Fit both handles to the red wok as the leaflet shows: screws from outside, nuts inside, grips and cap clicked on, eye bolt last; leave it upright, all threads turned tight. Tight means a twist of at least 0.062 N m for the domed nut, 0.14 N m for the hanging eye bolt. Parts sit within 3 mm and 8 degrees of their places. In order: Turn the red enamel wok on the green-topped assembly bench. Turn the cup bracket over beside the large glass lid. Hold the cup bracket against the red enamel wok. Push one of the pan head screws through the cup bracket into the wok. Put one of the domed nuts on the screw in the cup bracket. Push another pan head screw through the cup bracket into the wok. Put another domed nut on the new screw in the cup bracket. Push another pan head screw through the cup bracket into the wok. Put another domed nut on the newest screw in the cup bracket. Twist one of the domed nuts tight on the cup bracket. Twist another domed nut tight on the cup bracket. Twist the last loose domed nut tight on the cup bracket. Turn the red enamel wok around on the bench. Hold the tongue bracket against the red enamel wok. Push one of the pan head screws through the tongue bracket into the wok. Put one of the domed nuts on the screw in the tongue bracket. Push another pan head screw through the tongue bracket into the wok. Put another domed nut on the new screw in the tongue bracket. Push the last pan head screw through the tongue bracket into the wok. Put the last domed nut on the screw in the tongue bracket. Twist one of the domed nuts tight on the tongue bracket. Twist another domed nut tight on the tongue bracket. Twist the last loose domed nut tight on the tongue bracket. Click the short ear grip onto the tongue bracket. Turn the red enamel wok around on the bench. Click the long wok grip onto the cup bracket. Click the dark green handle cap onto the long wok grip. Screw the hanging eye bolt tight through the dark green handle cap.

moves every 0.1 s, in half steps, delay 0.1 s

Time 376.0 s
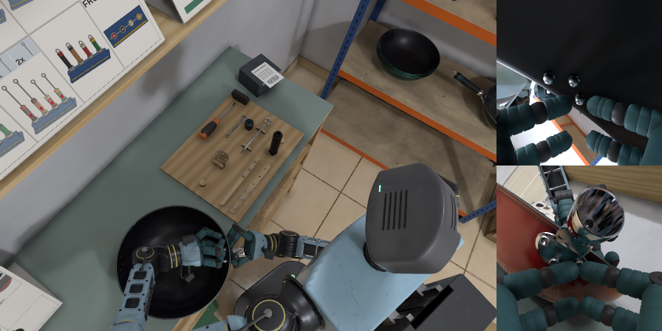C561 R502754322406468486508441580000t519492609i519508609m481507609r481493609e623743311 L505747322594519529466563569011t519514609i519486609m481486609r481514609e461691245

Rt500505497i500495496m500495496r500505496
Ri500494496m500494496
Ri500493495m500495496r500505496
Rt500505496i500492494m500494495
Rt500506496r500506495
Ri500491493m500493495r500507495
Rt500507495
R502498500494498500500i500490492m500492494r500508494
R502500498484494497500
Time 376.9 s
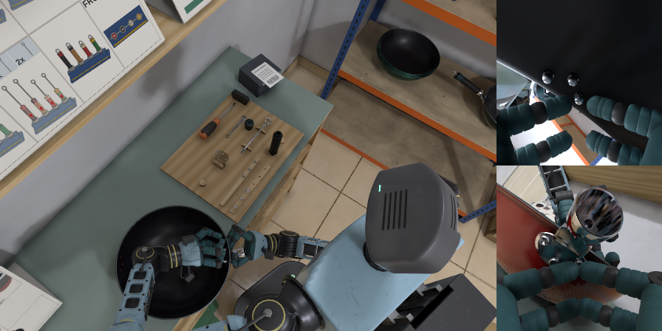C561 R502754321406468486508441580000t519492609i519507609m481505608r481494608e623743311 L505747322594519529466563569011t519514609i519486609m481486609r481514609e461691245

R502500496474490496500t500508494i500489491m500491493r500509493
R502502494468486493500
R502502496472488496500i500488490m500490492
R502500496482492497500t500509493i500487489r500510492
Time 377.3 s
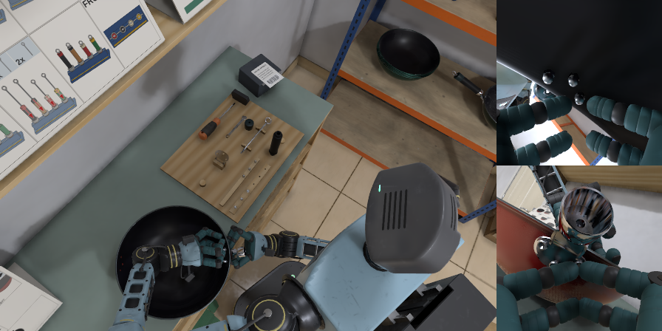C561 R502754321406468485502452588000t519492609i519507609m481505608r481495608e623744312 L505747322594519529466563569011t519514609i519486609m481486609r481514609e461691245

R502500498
Rt500510492i500486488m500489491r500511491
hold
Ri500485487m500488490r500512490
R502498498498500500500t500511491m500488489r500512489
R502500498488494497500t500510492i500486488m500489491r500511491
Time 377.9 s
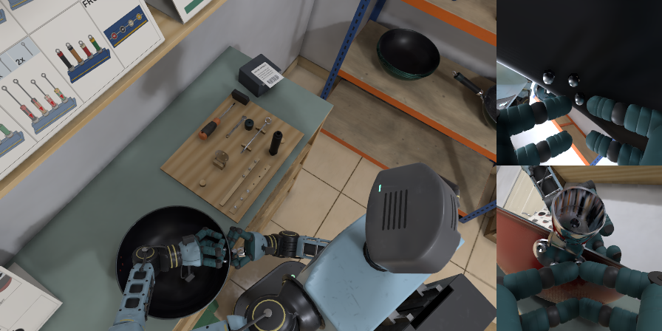C561 R502754321406468484500457590000t519492609i519507609m481505608r481495608e623744313 L505747322594519529466563569011t519514609i519486609m481486609r481514609e461691245

R502500496478490496500
R502500496478490496500
hold
hold
